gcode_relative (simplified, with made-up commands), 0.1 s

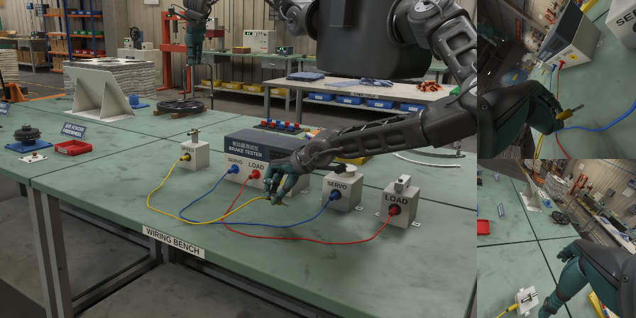R 363 -459 391, 8 3 -100, -42 -91 -6, 96, tips 15 -12 123, 21 106 124, 4 106 125, -13 107 122. L 369 81 85, 37 -18 -91, 13 98 -14, 8, tips 15 -35 124, 24 -60 126, 6 -57 125, -11 -43 56. Base. Camera 966 933 536, -47 -82 -32, -87 49 1

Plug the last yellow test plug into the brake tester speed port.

T2 G91 G1 X-6.1 Y-17.2 Z-2.4 A-0.5 B3.0 C4.3 S0.0
